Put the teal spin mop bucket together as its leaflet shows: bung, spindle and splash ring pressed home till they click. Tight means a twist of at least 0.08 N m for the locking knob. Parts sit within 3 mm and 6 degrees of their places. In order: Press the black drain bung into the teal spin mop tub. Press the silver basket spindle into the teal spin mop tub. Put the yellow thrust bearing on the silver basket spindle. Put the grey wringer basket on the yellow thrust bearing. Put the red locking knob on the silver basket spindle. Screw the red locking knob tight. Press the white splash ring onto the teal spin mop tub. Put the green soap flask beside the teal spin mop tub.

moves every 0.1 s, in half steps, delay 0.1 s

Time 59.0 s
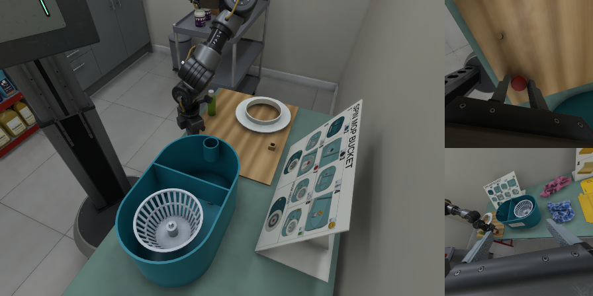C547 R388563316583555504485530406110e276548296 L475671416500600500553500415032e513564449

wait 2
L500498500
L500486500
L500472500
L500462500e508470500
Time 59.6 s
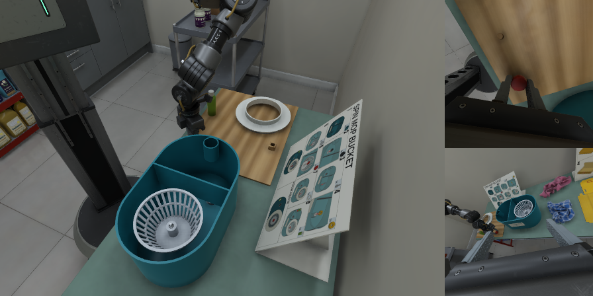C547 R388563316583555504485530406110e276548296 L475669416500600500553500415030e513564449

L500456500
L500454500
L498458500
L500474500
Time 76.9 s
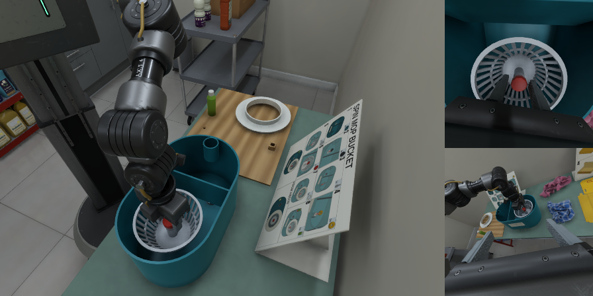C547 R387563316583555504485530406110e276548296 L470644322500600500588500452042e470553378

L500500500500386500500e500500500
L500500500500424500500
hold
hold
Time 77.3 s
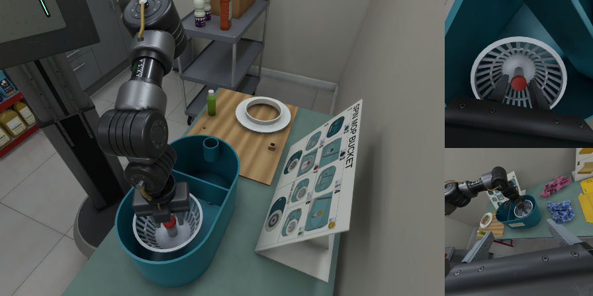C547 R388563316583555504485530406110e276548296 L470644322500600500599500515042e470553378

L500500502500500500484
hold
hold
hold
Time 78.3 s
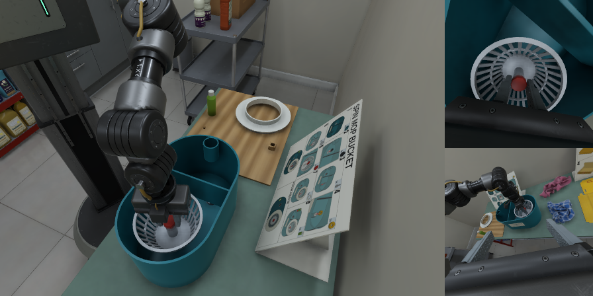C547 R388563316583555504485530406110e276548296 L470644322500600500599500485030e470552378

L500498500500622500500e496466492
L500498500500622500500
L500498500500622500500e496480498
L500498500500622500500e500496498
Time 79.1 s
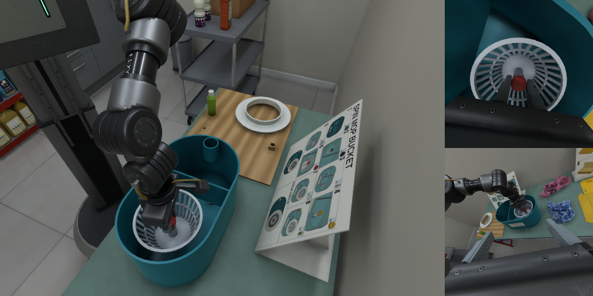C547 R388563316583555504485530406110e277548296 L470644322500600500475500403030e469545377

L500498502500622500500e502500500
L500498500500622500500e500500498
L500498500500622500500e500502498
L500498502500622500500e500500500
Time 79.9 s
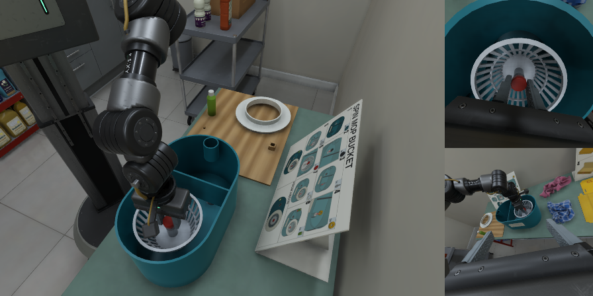C547 R388563316583555504485530406110e276548296 L470644322500600500410500544030e469545377

L502498500500624500500e500496500
L502498500500622500500
L502498500500622500500e496484496
L500498500500616500512
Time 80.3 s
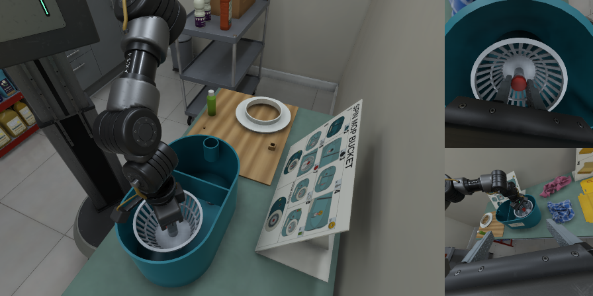C547 R388563316583555504485530406110e276548296 L470644322500600500463500593030e469545377

L500498500500576500500
L500498502502532500500
hold
L500500500500500500500
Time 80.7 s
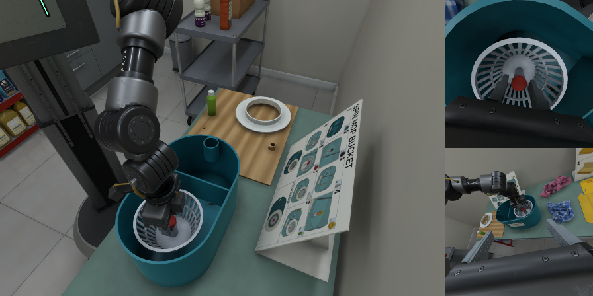C547 R388563316583555504485530406110e276548296 L470644322500600500517500599042e468542376

L500500500
hold
hold
L500500500500452500500
L500500500500406500500
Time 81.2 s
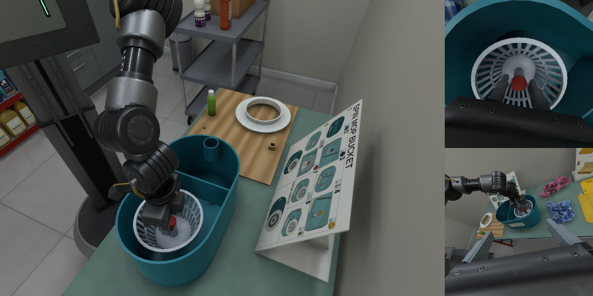C547 R388563316583555504485530406110e276548296 L470644322500600500516500599042e468542376

L500500502500380500500
L500500500500380500500
L500500502500378500500
L500500502500378498500
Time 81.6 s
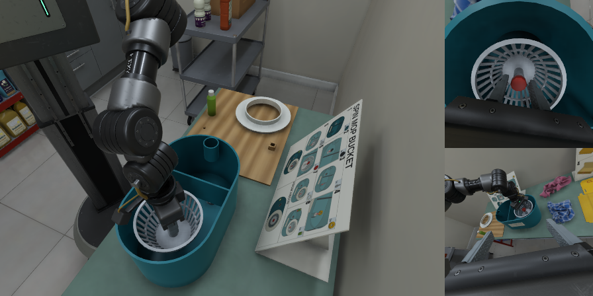C547 R388563316583555504485530406110e276548296 L470644322500600500432500573042e470548378

L500500502500378498500
L498500500500378500500
L500500500500378500500
L500500500500378500500e498512498
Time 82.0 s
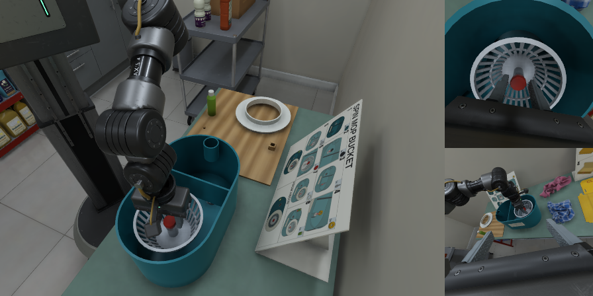C547 R387563316583555504485530406110e276548296 L470644322500600500400500508042e470551378

L500500500500378500500
L500500500500378500500e500498500
L500500502500378500500e500496496
L500500502500380498500e500494496
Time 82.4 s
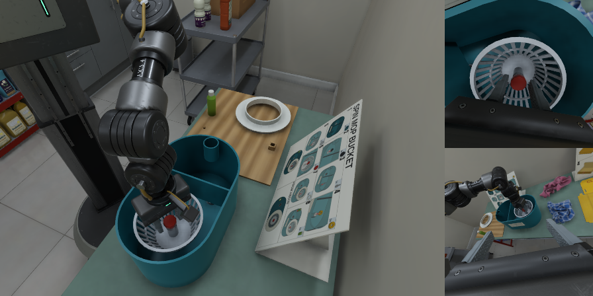C547 R388563316583555504485530406110e276548296 L470644322500600500427500431042e470554379

L500498500500378500500
L500500500500378500500e500504500
L502500500500378500500e498500496
L500500500500378500500e498494496
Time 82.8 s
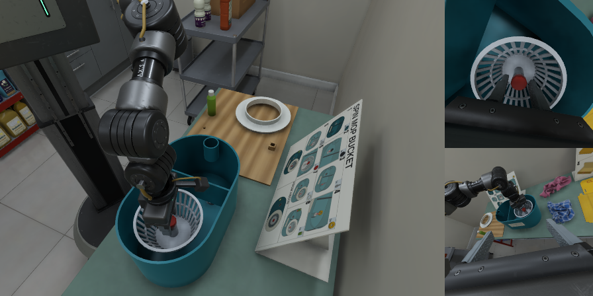C547 R388563316583555504485530406110e276548296 L470644322500600500502500400042e470554379

L500498500500378500500e498500496
L500498500500376500500e500500500
L500500502500378500500e502502498
L500500500500378500500e500498500
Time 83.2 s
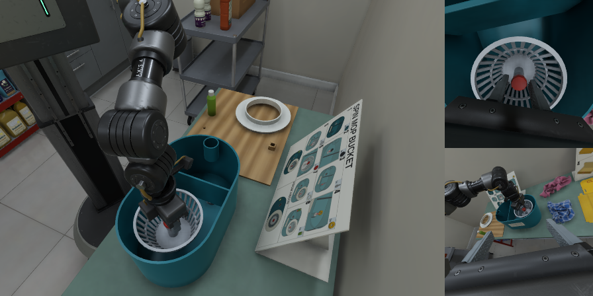C547 R387563316583555504485530406110e276548296 L470644322500600500576500435042e470553378

L500500500500378500500e498500496
L500500500500384500500e498502496
L498500502500424500500
L498500502500468500500
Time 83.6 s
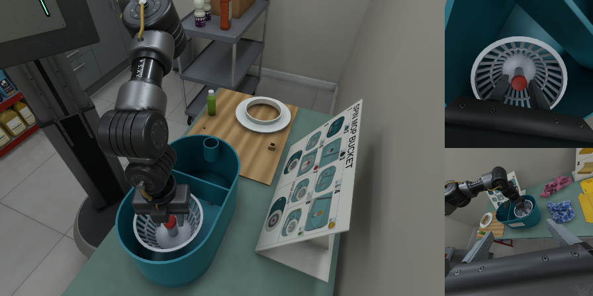C547 R388563316583555504485530406110e276548296 L470644322500600500599500512042e470553378

hold
L502500502500500500485
hold
hold
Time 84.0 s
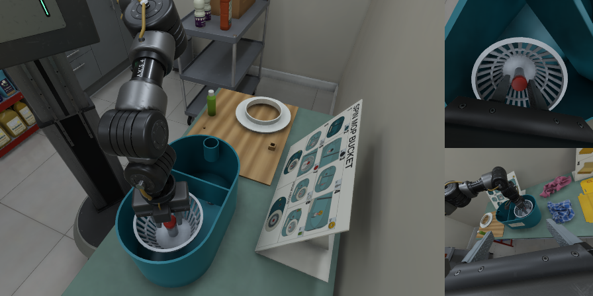C547 R388563316583555504485530406110e276548296 L470644322500600500599500515031e470554379

L500500500
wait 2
L500500500500548500500
L500500500500594500500
L500500500500622500500e498470494
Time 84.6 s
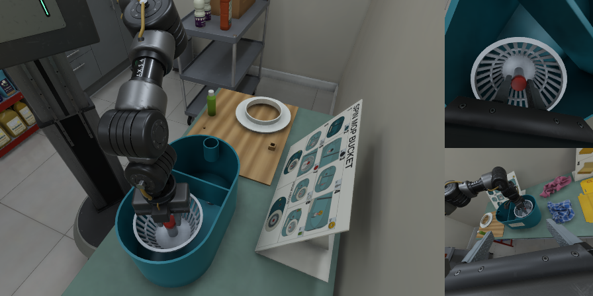C547 R388563316583555504485530406110e276548296 L470644322500600500600500495030e470553378

L500500500500620500500
L498500500500622500500
L498500500500620500500
L498500500500622500500
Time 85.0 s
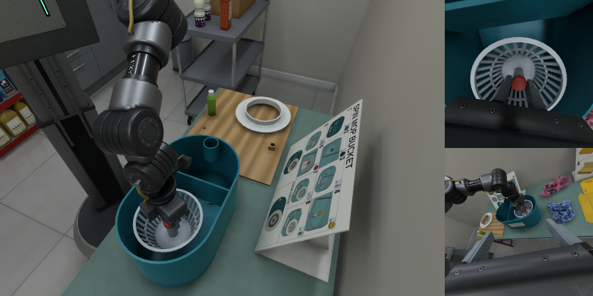C547 R388563316583555504485530406110e276548296 L470644322500600500564500423030e470548378

L500500500500622500500e498490498
L500500500500624500500e500500500
L500500500500622500500e502506500
L500498500500622500500e500498500
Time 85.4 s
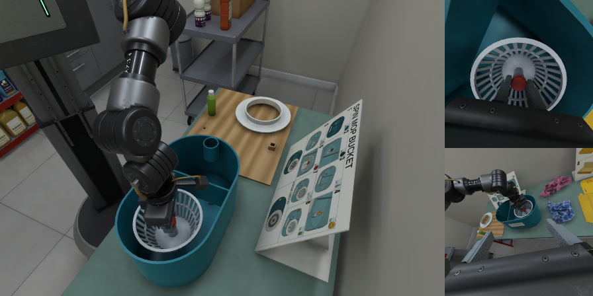C547 R388563316583555504485530406110e276548296 L470644322500600500485500401030e469545377

L500498500500622502500e500500500
L500498500500622500500e502504500
L500498502500622500500e502500500
L500498502500622500500e502498500
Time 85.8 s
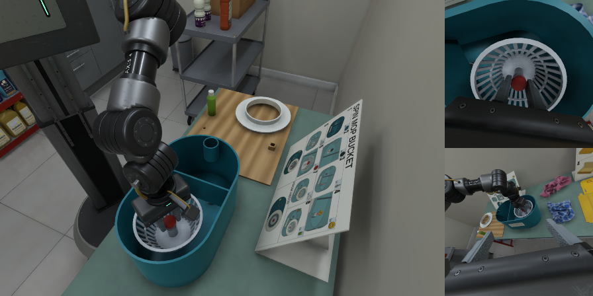C547 R388563316583555504485530406110e276548296 L470644322500600500411500453030e469546377

L500498502500622500500e500494498
L500498502500622500500e500498498
L500498500500622500500e500502498
L500498500500622500500
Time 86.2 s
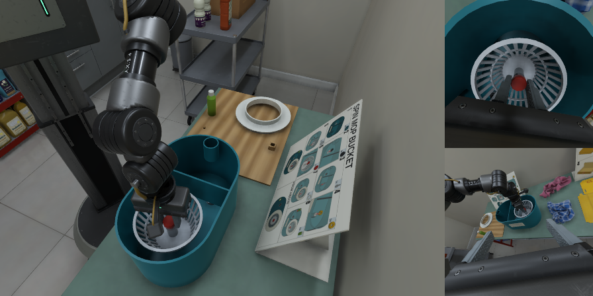C547 R388563316583555504485530406110e276548296 L470644322500600500406500535030e469545377

L500498500500622500500e500498500
L500498500500622500500e500500500
L500498500500622500500
L500498500500624500500
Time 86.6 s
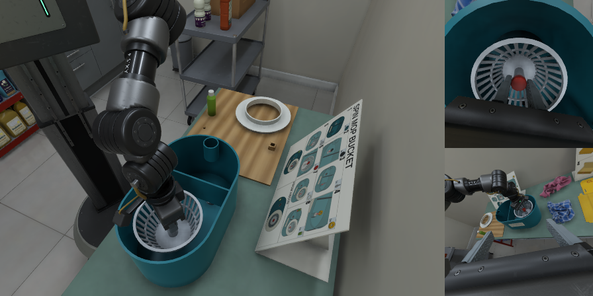C547 R388562316583555504485530406110e276548296 L470644322500600500453500588030e469545377

L500498500500616500511
L500498500502576500500
hold
L502498502500506500500
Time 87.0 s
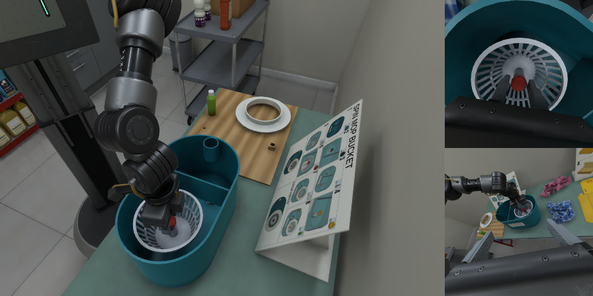C547 R387563316583555504485530406110e276548296 L470644322500600500516500599042e467541376

hold
hold
L500500500
hold
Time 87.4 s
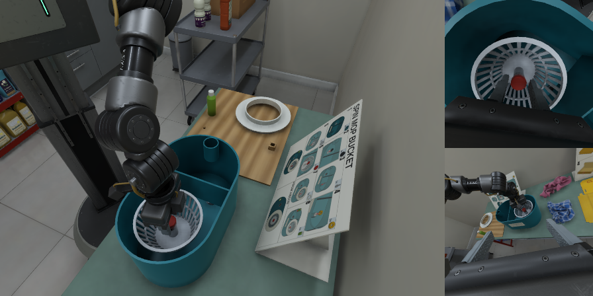C547 R388563316583555504485530406110e276548296 L471644322500600500517500599041e468541376

hold
L500500500500452500500
L500500500500406500500
L502500502500378500500
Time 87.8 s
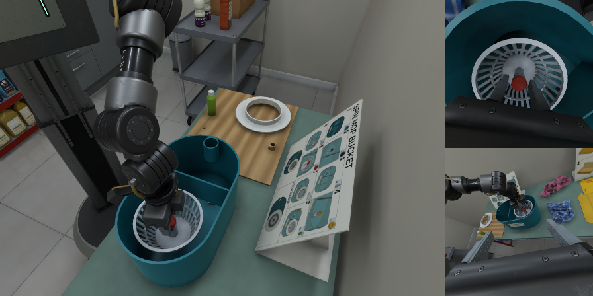C547 R387563316583555504485530406110e276548296 L470644322500600500498500600041e468541376

L500500502500378500500
L500500500500380500500
L498500500500378500500
L500500500500378500500
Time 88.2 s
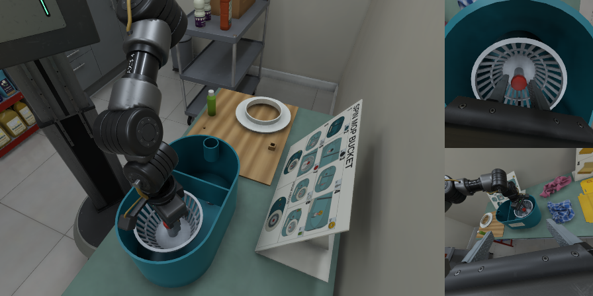C547 R388563316583555504485530406110e276548296 L470644322500600500425500566041e469547377

L500500502500378500500
L500500502502378500500
L500500502502378500500
L500500500500378498500e498508498
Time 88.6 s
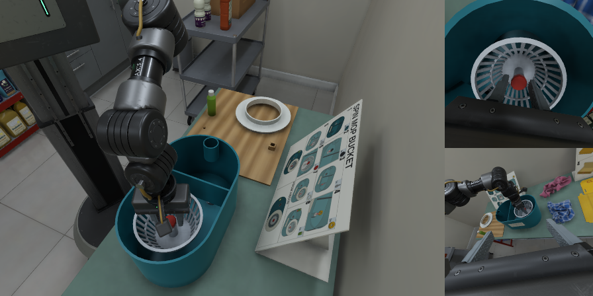C547 R388563316583555504485530406110e276548296 L470644322499600500403499477041e470553378

L500500500500378498500e502498502
L500500500500378498500e500494500
L500500500500378500500
L500500500500378500500e498502498
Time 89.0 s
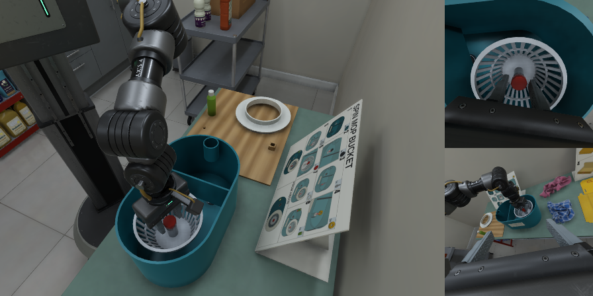C547 R387563316583555504485530406110e276548296 L470644322500600500443500418041e470553378

L500500502500378500500e502496502
L500498500500378500500e502494502
L500498500500378500500e500498500
L500500500500378500500
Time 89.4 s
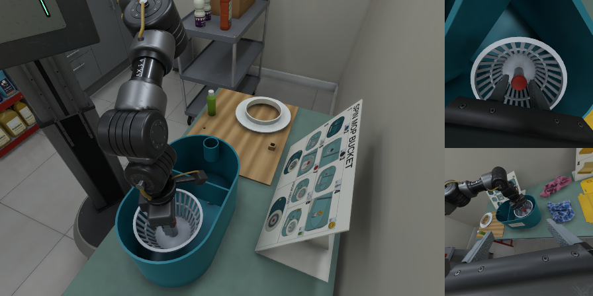C547 R388563316583555504485530406110e277548296 L470644322500600500522500402041e470553378

L500500502500378500500e500500496
L500500502500378500500e500498496
L500500500500378500500e500494496
L498502500500376500500e500502500
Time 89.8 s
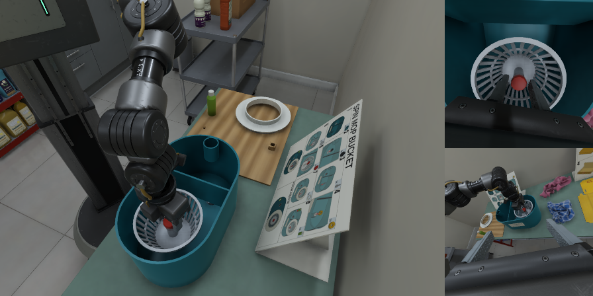C547 R388563316583555504485530406110e276548296 L470644322500600500592500461041e470553378

L500500500500386500500
L500498500500426500500
L502500502500468500500
L500500502
